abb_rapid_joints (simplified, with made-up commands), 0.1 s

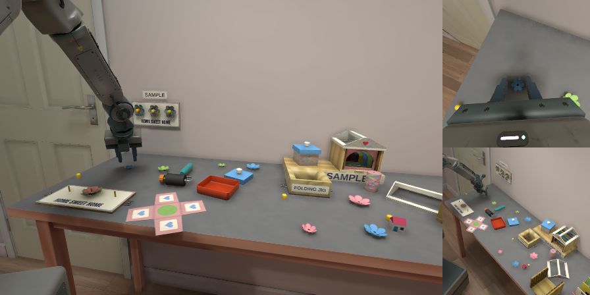R joints 10 39 -7 101 51 18 114, 674 -133 39, 50 4 -87, 8 -100 0, 39. Torso joints 382. Base. Camera -142 -286 294, 94 -23 -26, -23 -97 2
MoveAbsJ [10.4,38.7,-7.1,101.1,51.1,18.0,114.2], v10, fine, tool0;
g_MoveTo 38.7;
Set_torso [382.1];
Set_base [0.0,0.0,0.0];

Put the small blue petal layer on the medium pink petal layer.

MoveAbsJ [11.8,38.7,-5.7,101.7,52.2,17.0,113.0], v60, fine, tool0;
